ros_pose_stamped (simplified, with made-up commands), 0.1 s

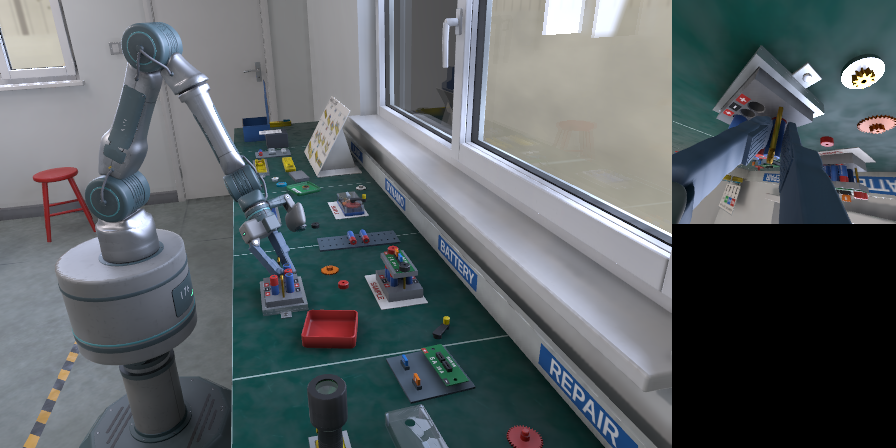R 499 -164 54, 46 -45 -76, 72 69 3, 16. Base. Camera 695 -1233 629, -6 92 -39, 100 5 -5
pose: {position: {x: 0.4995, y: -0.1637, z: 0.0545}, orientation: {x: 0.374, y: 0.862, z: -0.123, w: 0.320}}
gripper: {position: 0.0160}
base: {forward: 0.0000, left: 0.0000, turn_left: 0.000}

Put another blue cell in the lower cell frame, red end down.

pose: {position: {x: 0.4998, y: -0.1632, z: 0.0519}, orientation: {x: 0.374, y: 0.862, z: -0.123, w: 0.320}}
gripper: {position: 0.0074}
base: {forward: -0.0001, left: 0.0003, turn_left: 0.000}
